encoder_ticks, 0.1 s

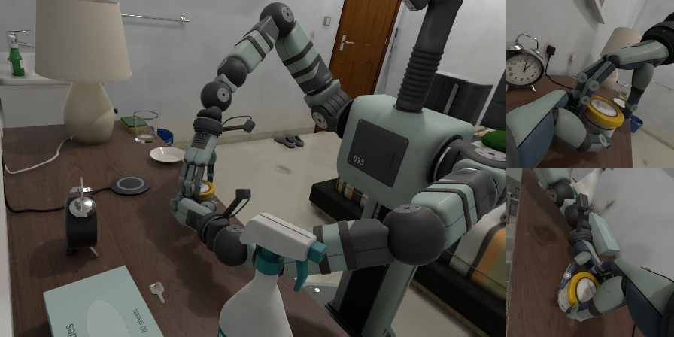R joints 148 24 20 108 6 -18 -43, 522 -140 898, -6 3 -100, 78 63 -3, 68, tips 13 3 106, 18 82 105, 4 85 105, -10 82 102. L joints 87 12 62 64 -22 -36 -8, 531 -139 865, -58 -77 -27, -78 62 -8, 55, tips 12 -7 104, 16 -74 105, 3 -73 105, -10 -72 102. Torso joints 592. Camera 837 438 1281, -55 -71 -44, -82 55 14
3727,2319,2275,3272,2119,1841,1561,68,13,3,106,18,82,105,4,85,105,-10,82,102,3042,2188,2753,2776,1798,1641,1951,55,12,-7,104,16,-74,105,3,-73,105,-10,-72,102,592

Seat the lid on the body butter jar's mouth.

3727,2318,2275,3271,2119,1840,1561,74,13,-2,105,18,84,105,4,89,105,-10,86,102,3043,2190,2753,2777,1798,1642,1952,40,16,-52,89,17,-45,100,3,-57,102,-9,-66,101,592
